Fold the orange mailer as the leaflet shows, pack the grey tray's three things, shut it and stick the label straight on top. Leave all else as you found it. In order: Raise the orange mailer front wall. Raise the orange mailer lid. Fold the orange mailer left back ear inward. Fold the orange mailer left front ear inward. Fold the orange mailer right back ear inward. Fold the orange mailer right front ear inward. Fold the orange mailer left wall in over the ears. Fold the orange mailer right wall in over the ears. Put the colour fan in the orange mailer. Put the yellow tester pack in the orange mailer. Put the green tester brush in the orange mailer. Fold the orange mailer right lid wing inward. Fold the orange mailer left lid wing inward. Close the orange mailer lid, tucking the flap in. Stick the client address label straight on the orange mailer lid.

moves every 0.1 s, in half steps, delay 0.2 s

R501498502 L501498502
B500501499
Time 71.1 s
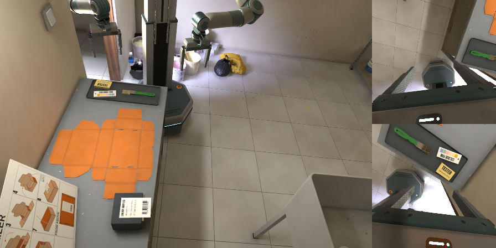C549 R417711541500600500406500465128e362668601 L536709528500600500406500465128e606643576

B502504495
B504509490
B505513486
B507517481
B509521476
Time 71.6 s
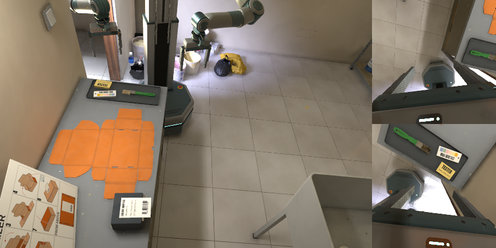C549 R417711542501600500406501467128e363668602 L536708527500600500406500467128e607643574

B511525471
B513529467
B515533462
B516537458
B517540454
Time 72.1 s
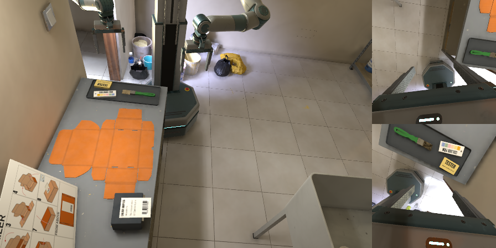C549 R421711549501600500403501477128e373668614 L537708522500600500403500477128e612643562

L503498503 B519543451
B521546447
R502498501 B523550443
B525552439
B526555436
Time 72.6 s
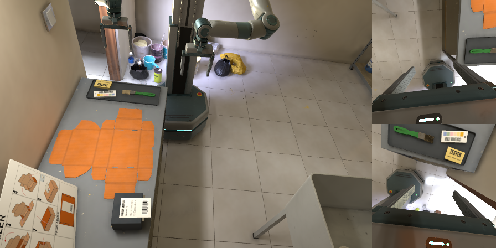C549 R429711561501600500400501495128e392668633 L538708513500600500400500495128e619643539

B527557434
B528559432
B529561429
B530563426
B531564425
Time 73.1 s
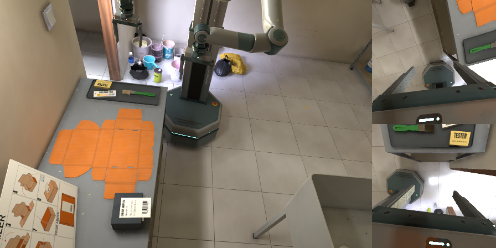C549 R443711574501600500402501520128e424668652 L536708500500600500402500520128e621643507

B531565424
B532567423
B533568421
B533568421
B533567421
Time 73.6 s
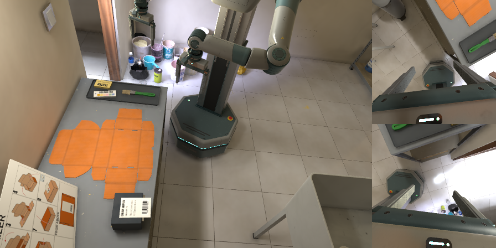C549 R462711584500600500412501547128e465668664 L530708486500600500412500547128e614643469

B533568421
B533568421
B532567422
B532566423
B532565424
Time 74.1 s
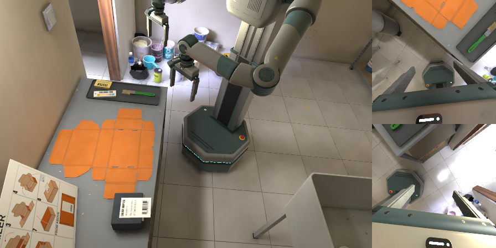C549 R484711588500600499430501571128e511668664 L520708475500600500429500571128e595643434

B531564425
B530562427
B529561429
B528559432
B527557434
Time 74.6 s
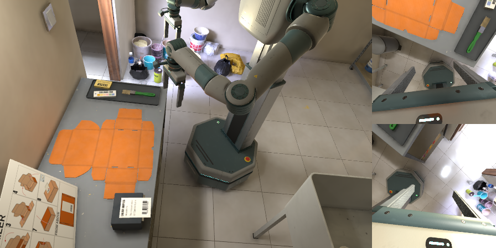C549 R505711586500600499452500588128e553668651 L508709467500600500452500588128e568643406

B525554437
B524551440
B522549444
B521546447
B519543451
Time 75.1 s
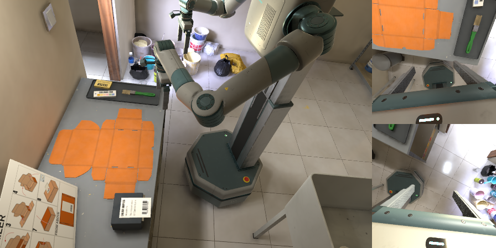C549 R521711579500600500475500597128e584668631 L496708463500600500474500597128e539643390

B518539455
B516536459
B514532463
B512528467
B511524472
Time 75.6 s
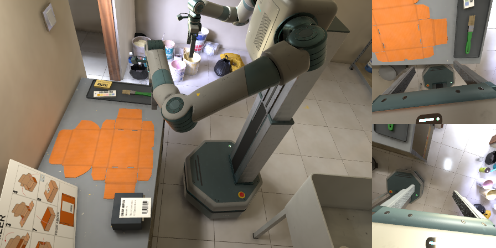C549 R532711572500600500492500600128e604668611 L487709462500600500491500600128e516643382

B509520477
B507516482
B505512486
B503508491
B501504496
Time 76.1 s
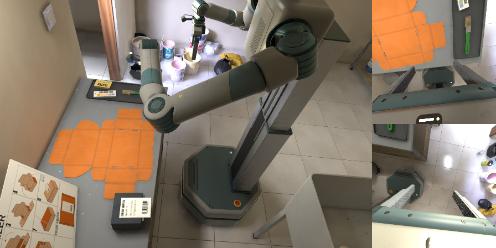C549 R537711568500600500501500600128e613668599 L483709462500600500501500600128e503643380

B504506500
B512516503
B522528506
B529537508
B533542509
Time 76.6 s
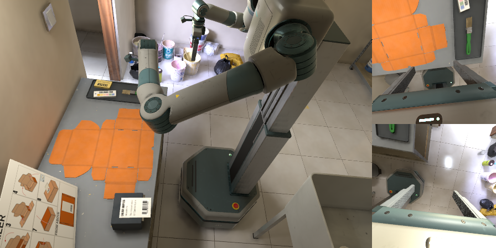C549 R535711564499600499501501600128e611668594 L480708459500600499501501600128e499643376

B533543509
B529537508
B521527506
B511515503
hold
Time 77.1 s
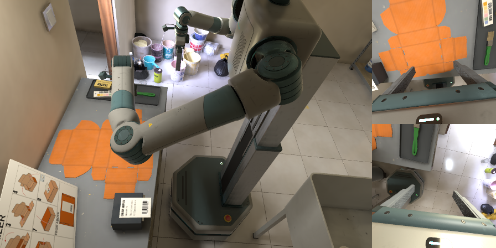C549 R513710538500600500498500600128e591668573 L461709431501600500498500600128e485643352

hold
hold
hold
hold
hold
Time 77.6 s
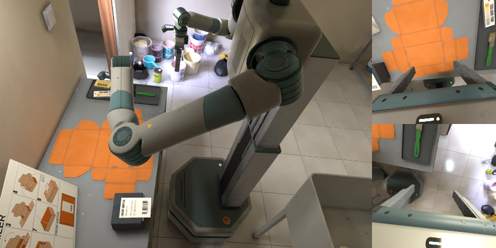C549 R513711538500600499498501600128e588668570 L462708431500600500498500600128e483643348

hold
hold
hold
hold
hold
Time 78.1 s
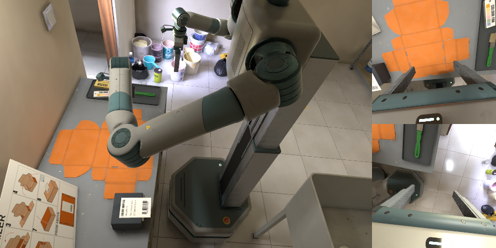C549 R512711537500600500498500600128e587668569 L461708430500600500498500600128e483643348

hold
R472500447494500500500e446492516
R444502397487498499500e393484526
R423502363484498500500e355482523
R419502354481498499500e347486507
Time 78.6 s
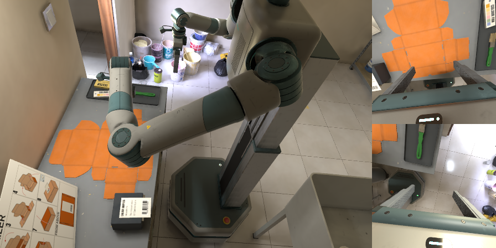C549 R510711533500600497498502600128e585668570 L461708430500600500498500600128e483643348

R420502349479500499500e349490492
R420502349479500499500e360506468
R421502349480500501500e372522444
R420500349478498502500e382530427
R418500350478498502500e392538410
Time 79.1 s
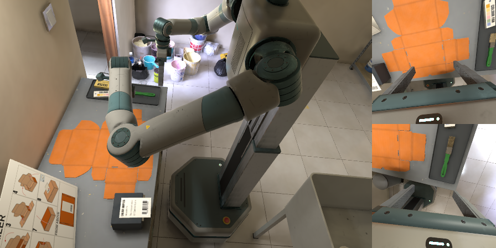C549 R492712501501599485497515599128e553666570 L461709430500600500498500600128e483643348

R417500348479498499500
R417502346479500499500
R417502348480500501500
R419500347480500501500
R420500349480498501500
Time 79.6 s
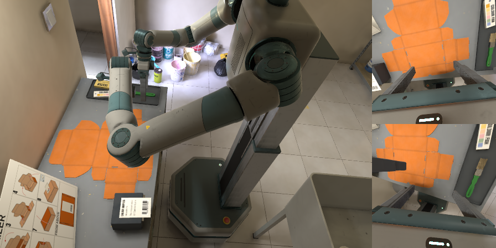C549 R473713469502595470497530595128e530674550 L461709430500600500498500600128e483643348

R420500349480498501500
R413500349482502501500
R406500338484504496500
R502498499500500500500 L504498499500500500500
R511504510509500494500 L498500492493500504500
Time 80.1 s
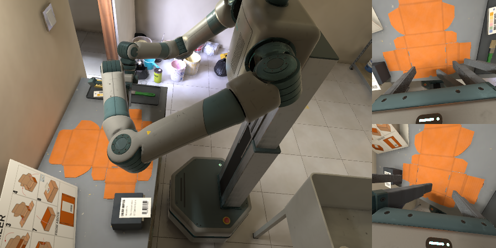C549 R457713440498587450490550586124e519680530 L456708424504600504489496599122e484643343

L491498490489502507497
hold
R503500505
hold
R510500514
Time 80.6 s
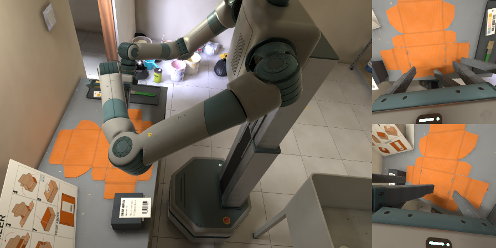C549 R458713440497586449490551586128e520681529 L456708425504600506489495599122e485643341

R520498536
R529498565
R533498588
R534496607
R534494621
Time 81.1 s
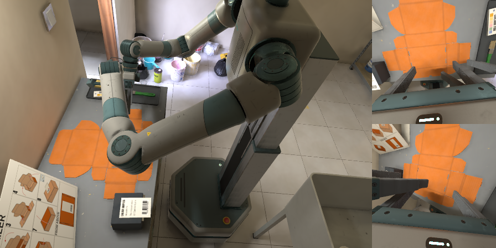C549 R461713450498587451491549587128e524679537 L456708424503600504490496599122e484643342

R532492632
R531492635
R531492637
R529492635e564450587
R529492637e563446583
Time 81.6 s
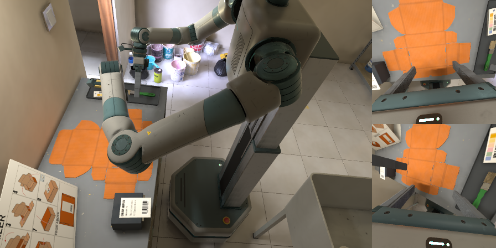C549 R467712475498587451491549587128e535673555 L456708425503600504490496599122e484643342

R529492635e561442577
R524492607
R516494560
hold
R502498501
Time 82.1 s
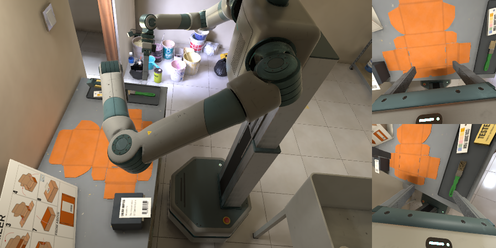C549 R473711503498587450490549586128e549661573 L456708425503600504490497599122e484643342

hold
hold
hold
R504498499
R505496497
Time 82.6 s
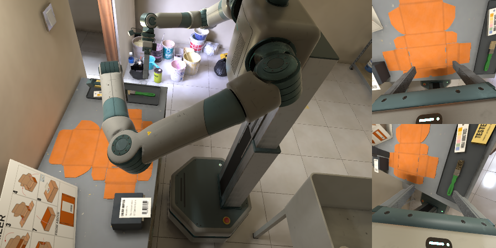C549 R473711504498587451491549587128e551660575 L456708424503600504490496599122e484643342

hold
hold
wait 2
L504500499
L507502504504498499500
L515504511507494496500
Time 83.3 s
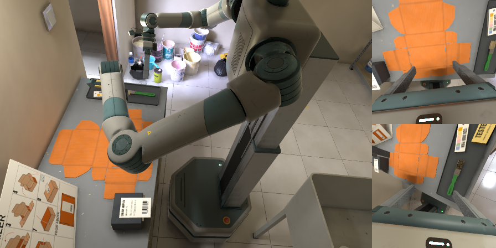C549 R474711504498587451491549587128e551660575 L456708425503600504490497599122e484643342

L525508518510488491500
L536510528515484488500e510516497
L545512540520478482500e514520496
L554512548523472477500e517524494
L565512558528466472500e523532492
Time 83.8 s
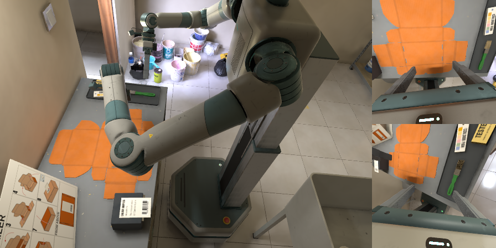C549 R474711504498587451491549587128e551660575 L460710429508599511482490598122e486645342

L571506566531460467500e526536489
L577500573533454460500e532540488
L578490577535448452500e536544487
L579482581535442445500e542548485
L575470584535436437500e545550484
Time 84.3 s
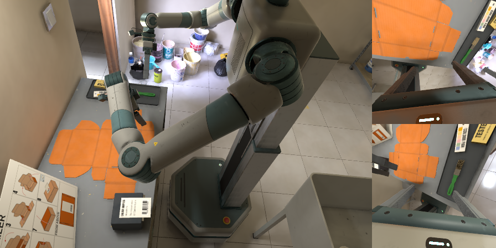C549 R474711504498587451491549587128e551660575 L475712443524590536451479585122e490652340

L570458585535432429500e551552483
L556446580535428419500e555554482
L542436574533426411500e561554480
L523430564533424403500e565554479
L504426555533422394500e571554479
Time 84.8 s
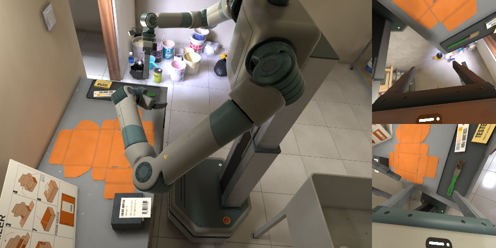C549 R474711504498587451491549587128e551660575 L489704461536560572411500545123e500662336

L480424540533422390500e575552478
L453412525539428395500e571546479
L428398510545432412500e561536480
L410390495545436428500e551528481
L397396477544436437500e545522482
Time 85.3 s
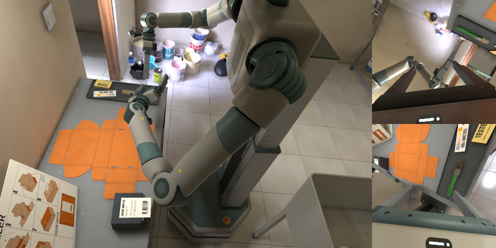C549 R474711504498587451491549587128e551660575 L486687472516515597423564503122e514673331

L390412458540438440500e544520485
L388438442536438439500e545520484
L393468429529438437500
L403496420524440434500
L415522412519444431500e544518486
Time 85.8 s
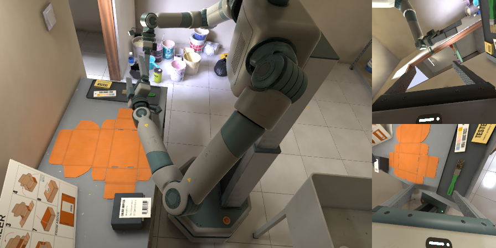C549 R473711504498587451491549587128e551660575 L461669463465489593468595499122e525677326

L433548410514448428500e544516486
L452570411508452428500e540514488
L476586415504458427500e538510488
L500598419500462428500e536508487
L522604424496468431500e534506487
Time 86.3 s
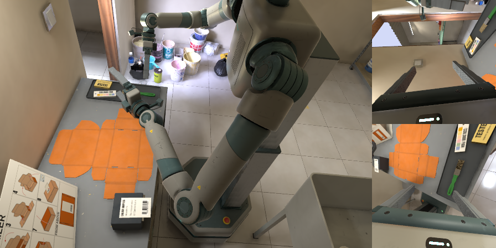C549 R474711504498587451491549587128e551660575 L447677447434507575516599506122e532679322

L542606431495472431500e532506488
L558602437493478434500e530506488
L574596444490482437500e526504489
L586590449488486439500e524502488
R502498499 L594578455487490443500e520500489
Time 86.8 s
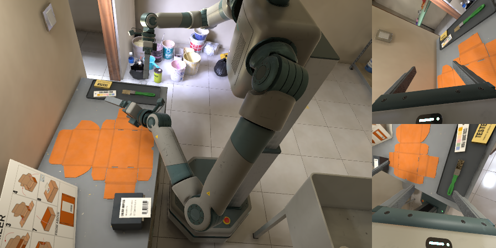C549 R474711504498587451491549587128e551660575 L456702430434549557565575512122e542681318

L599568458488494445500e518500491
L598558462487498450500e516500492
L596546465488500455500e514500492
L591538468488502462500e513500493
L584530472489502466500e511500493
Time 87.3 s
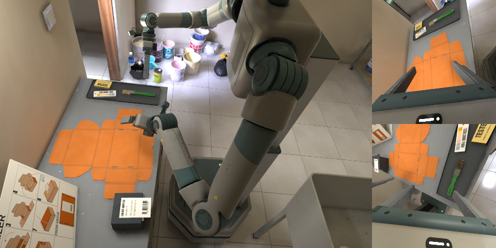C549 R474711504498587451491549587128e551660575 L474716422454574550588547510122e546681316

L572522475490502470500e507498496
L563516480492502475500e505498497
L551512483493504481500e503500497
L538508488495502487500e502500499
L525504492497502490500
